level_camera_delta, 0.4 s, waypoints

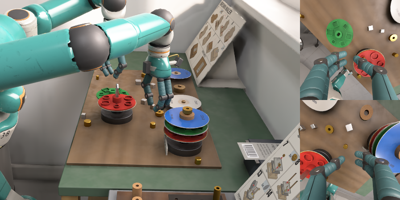R 37 467 969, -1 100 0, 60 1 -80, 23, tips 0 -21 145, 12 19 146, -12 20 146. L -101 440 1132, -2 100 6, 76 5 -65, 15, tips 0 16 146, 12 -16 147, -12 -15 147. Base. Camera 567, 2 43 90, 100 -5 0

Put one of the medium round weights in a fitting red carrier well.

R494539517500500500501t500500500i500501501m500500500 L448536635496500499501t500500499i500500500m500500500 B500500500
